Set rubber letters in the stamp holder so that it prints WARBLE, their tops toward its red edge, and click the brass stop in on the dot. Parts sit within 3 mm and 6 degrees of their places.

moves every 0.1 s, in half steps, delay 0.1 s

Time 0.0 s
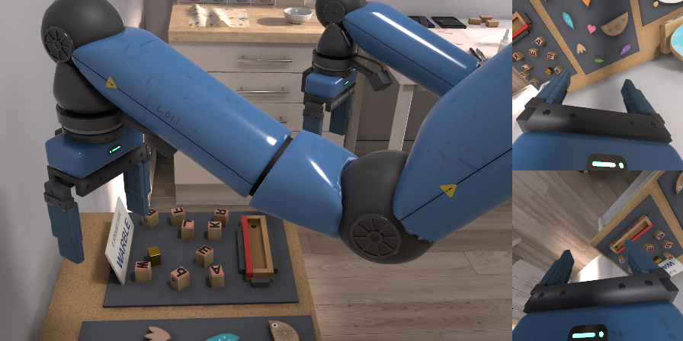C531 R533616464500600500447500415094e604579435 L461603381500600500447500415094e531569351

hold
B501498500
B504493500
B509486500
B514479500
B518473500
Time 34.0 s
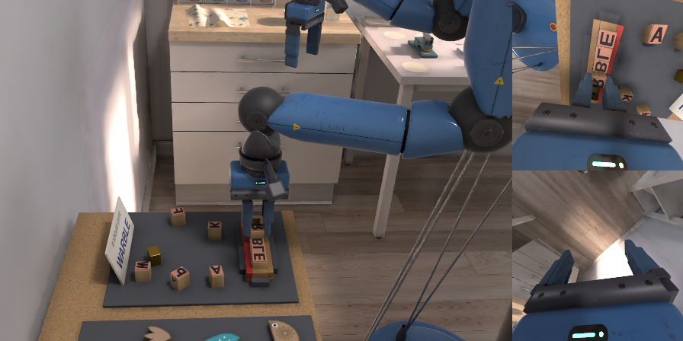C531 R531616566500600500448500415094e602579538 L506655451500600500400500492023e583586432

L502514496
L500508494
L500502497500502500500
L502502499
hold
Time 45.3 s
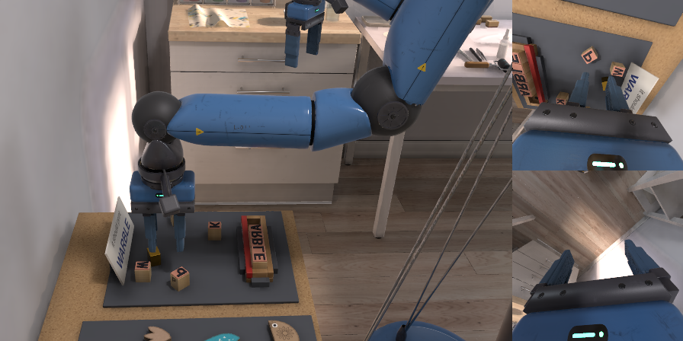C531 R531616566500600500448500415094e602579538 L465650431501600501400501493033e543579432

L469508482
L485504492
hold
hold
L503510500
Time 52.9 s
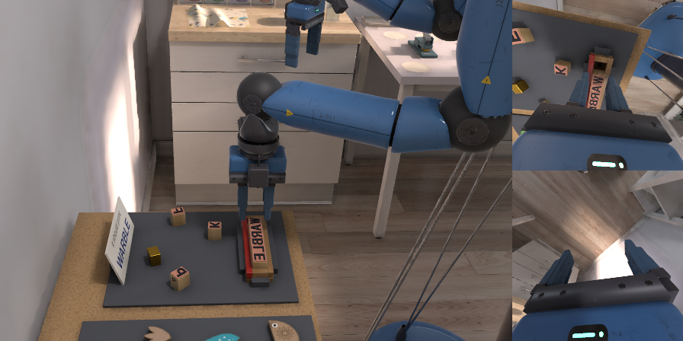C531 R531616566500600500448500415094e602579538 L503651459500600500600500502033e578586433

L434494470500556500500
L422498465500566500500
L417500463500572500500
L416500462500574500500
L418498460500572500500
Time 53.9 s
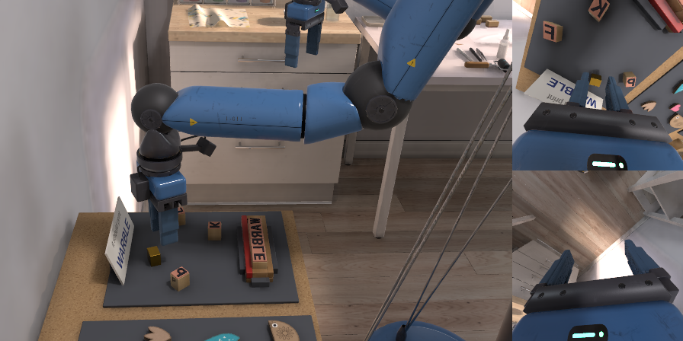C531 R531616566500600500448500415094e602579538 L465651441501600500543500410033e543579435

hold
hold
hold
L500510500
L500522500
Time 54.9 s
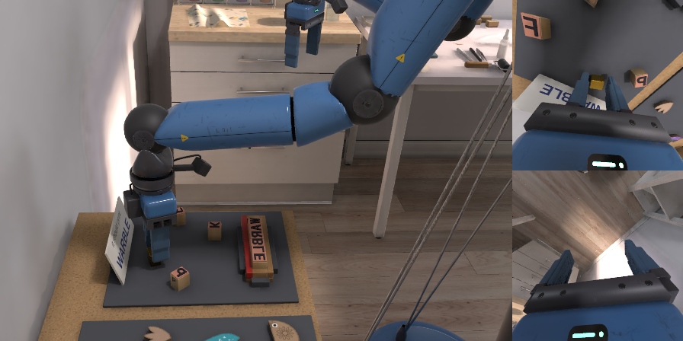C531 R531616566500600500448500415094e602579538 L464659440500600499540499408033e540578436

hold
hold
L500498500500500500467
hold
hold
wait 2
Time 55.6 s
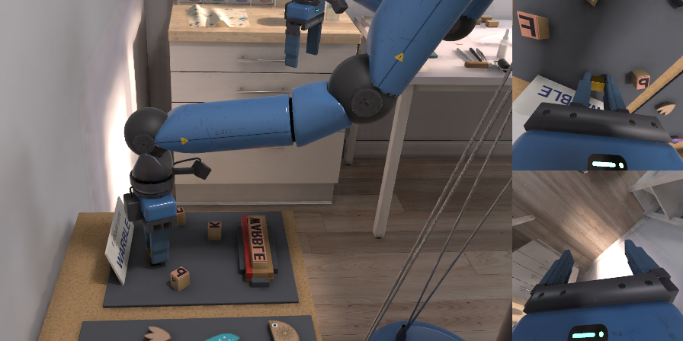C531 R531616566500600500448500415094e602579538 L464660440500600499540500408024e540578436

hold
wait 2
L500488500
L500474500
L500460500
L504452502
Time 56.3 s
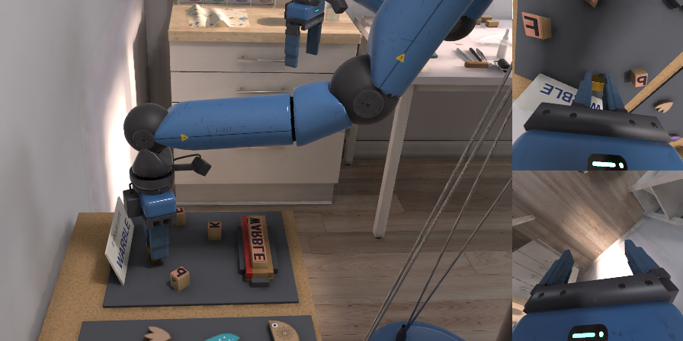C531 R531616566500600500448500415094e602579538 L464656440500600500540500408023e542579435

L514458507500490500500
L527472516500476500500
L546484529500460500500
L565490538500444500500
L578494546500434500500
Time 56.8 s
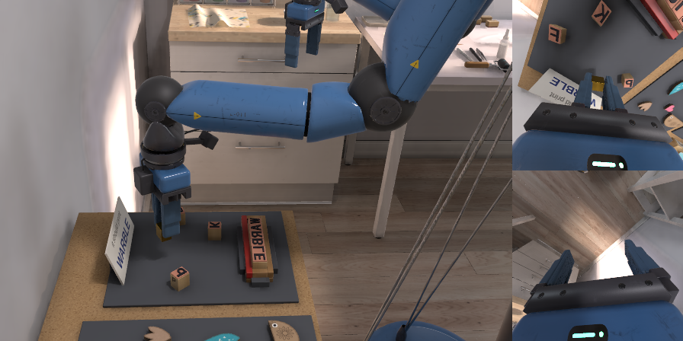C531 R531616566500600500448500415094e602579538 L472648445500600499561500420023e553583436

L583498550502430499500
L583500550502428499500
L583500550500428500500
L579502548500432500500
L571504542502438499500
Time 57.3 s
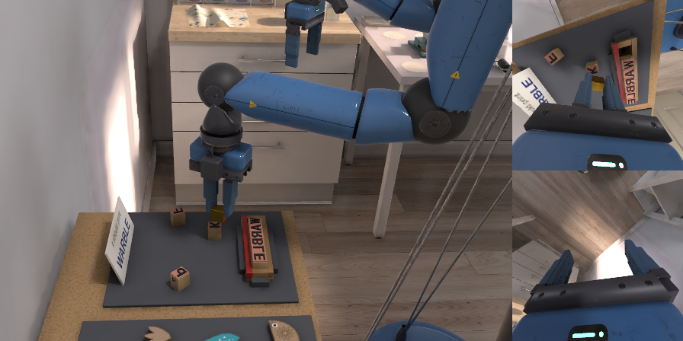C531 R531616566500600500448500415094e602579538 L494647459500600499597500476023e572586435

L553506531502452499500
L534506521500468500500
L518504511500484500500
hold
hold
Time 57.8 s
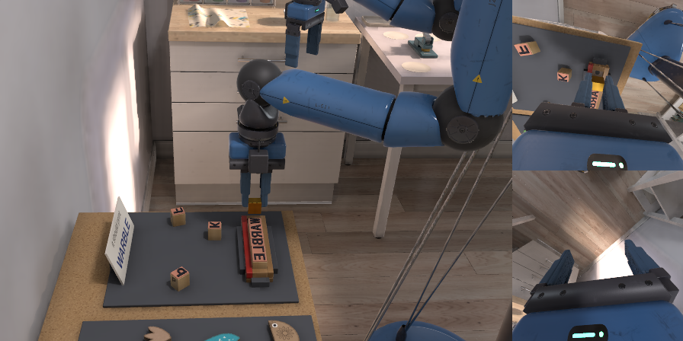C531 R531616566500600500448500415094e602579538 L505648465500600499600500508023e578586433

hold
hold
hold
L500504500
L500510500
L500516500
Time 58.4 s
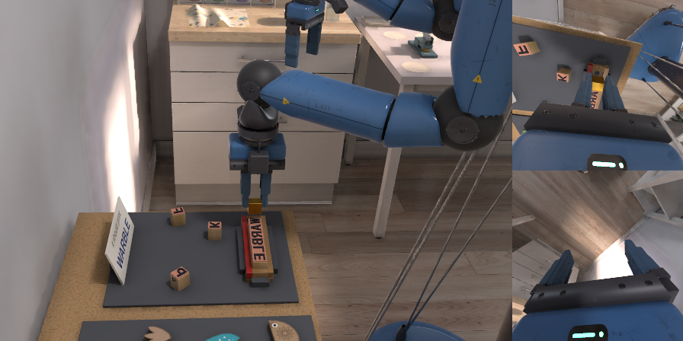C531 R531616566500600500448500415094e602579538 L505649465500600499600500508023e577586433

L500520500
L502522499
L500520500
L500518500
L500516500
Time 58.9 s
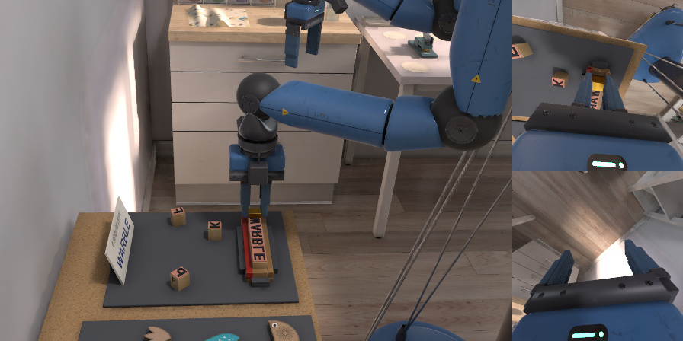C531 R531616566500600500448500415094e602579538 L505655465500600499600500508023e577586433

L502510499
hold
hold
hold
L500506500
L500512500
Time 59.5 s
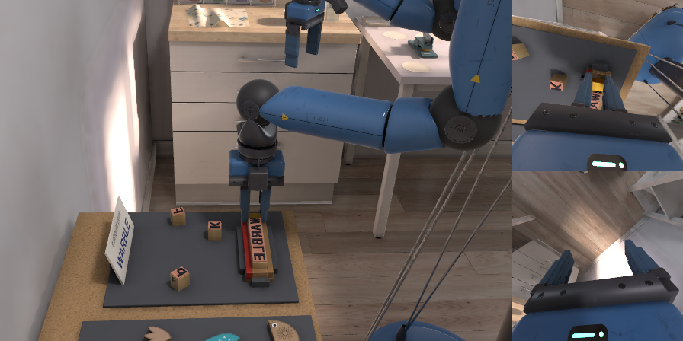C531 R531616566500600500448500415094e602579538 L505657465500600499600500508023e577586433

L500516500
L500520500
hold
hold
L500510500
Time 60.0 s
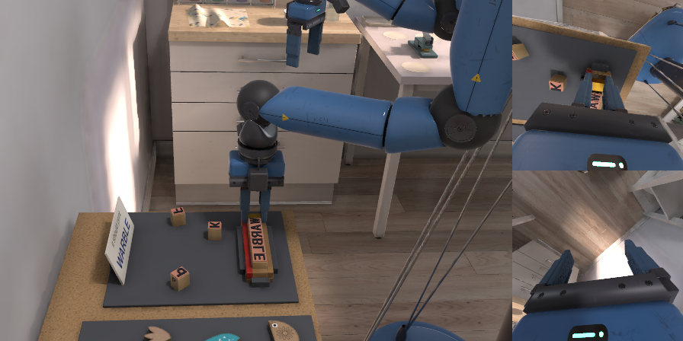C531 R532616566500600500448500415094e602579537 L505657465500600499600500508023e576586433

L500504500502500499509
L500498500
L500494500
L500492500
hold
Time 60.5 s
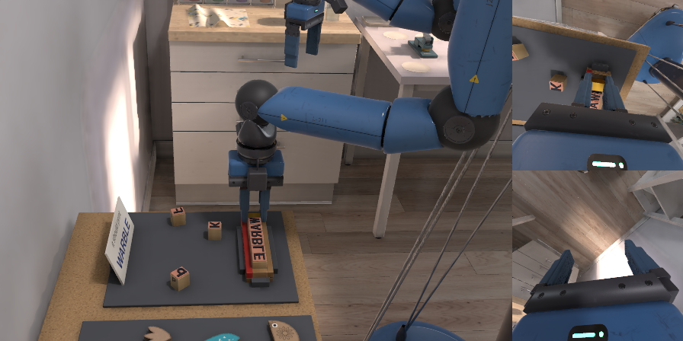C531 R531616566500600500448500415094e602579538 L505657465501600500600499508024e577586433

hold
hold
hold
hold
L500502500
L500506500500500500510
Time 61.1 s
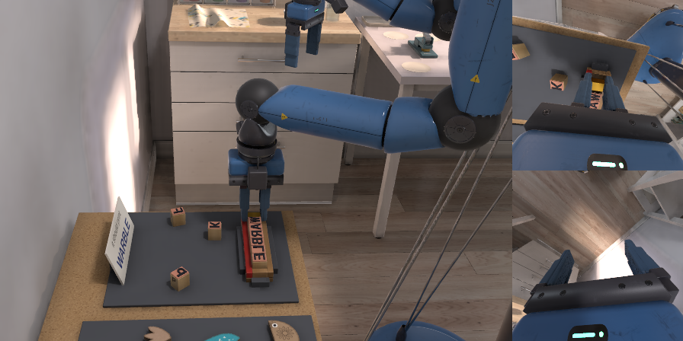C531 R531616566500600500448500415094e602579538 L505656465500600500600500508024e577586433

hold
L500502500
hold
hold
hold
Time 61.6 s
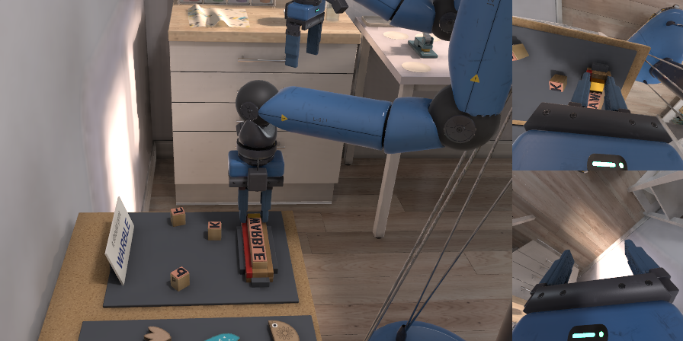C531 R531616566500600500448500415094e602579538 L505657465500600500600500508034e577586433

hold
hold
L502494499
L502488499
L500482500
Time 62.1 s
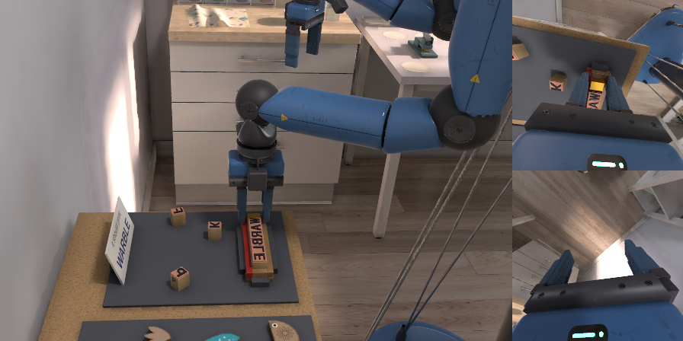C531 R531616566500600500448500415094e602579538 L505656465501600500600499508034e577586433

L500478500500500500540
L501474502500500500540
L500468500500500500540
L500452500500500500540
L500438500500500500538
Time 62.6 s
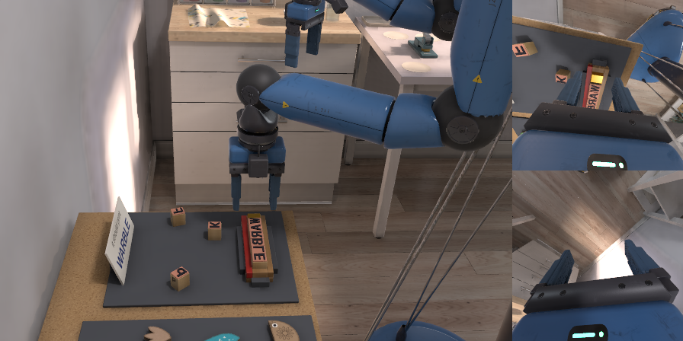C531 R531616566500600500448500415094e602579538 L505647465500600500600500508071e578586433

L500430500
L500432500
L500448500
L500466500
L500482500
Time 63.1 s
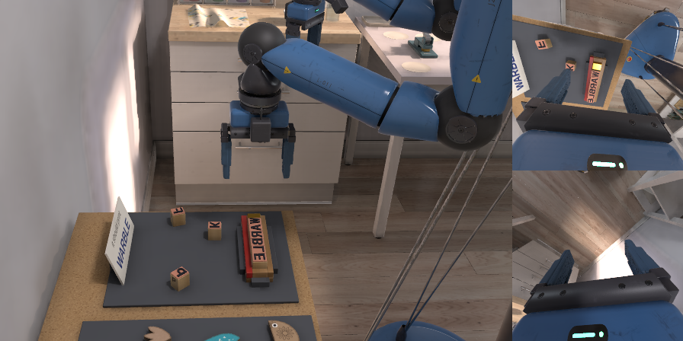C531 R531616566500600500448500415094e602579538 L505632465500600500600500508094e577586433

hold
hold
hold
hold
hold
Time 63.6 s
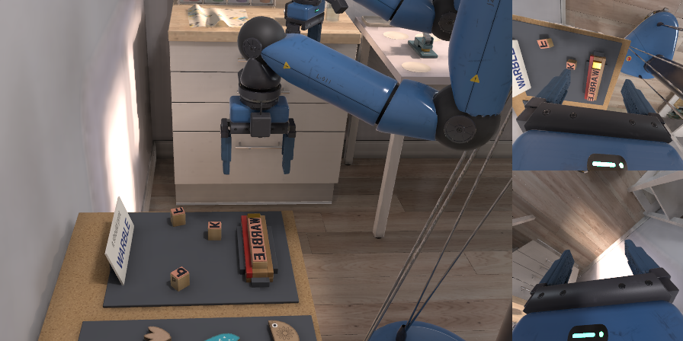C531 R531616566500600500448500415094e602579538 L505631465500600500600500508094e577586433

hold
hold
hold
hold
hold
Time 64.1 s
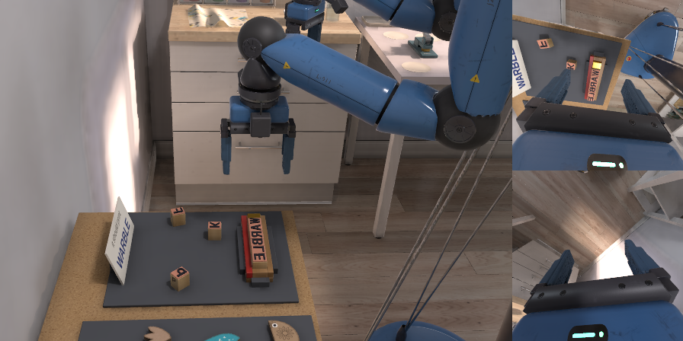C531 R531616566500600500448500415094e602579538 L505631465500600500600500508094e577586433

done
